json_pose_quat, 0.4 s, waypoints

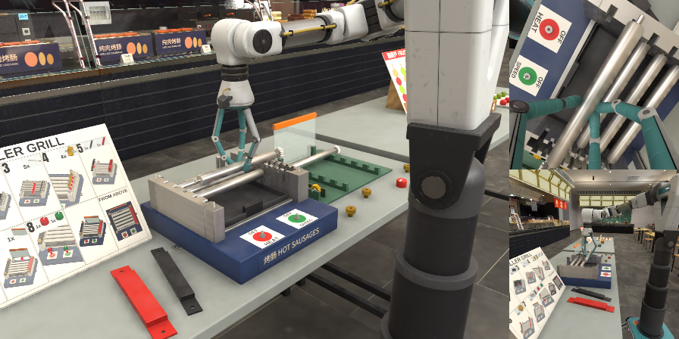R 497 -118 946, 0 0 -100, 99 -14 0, 12, tips 0 -26 199, 4 4 199, -4 4 199. Base. Camera -141 641 1326, 57 -73 -37, -79 -61 -2
{"arm": {"position": [0.497, -0.118, 0.946], "rotation": [0.002, 0.756, 0.654, 0.000], "gripper": 0.012, "thumb": [0.000, -0.026, 0.199], "index": [0.004, 0.004, 0.199], "middle": [-0.004, 0.004, 0.199]}, "base": [0.000, 0.000, 0.000]}

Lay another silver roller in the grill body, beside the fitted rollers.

{"arm": {"position": [0.498, -0.115, 0.937], "rotation": [0.000, 0.756, 0.654, 0.003], "gripper": 0.017, "thumb": [0.000, -0.010, 0.195], "index": [-0.015, -0.009, 0.189], "middle": [0.015, -0.009, 0.189]}}
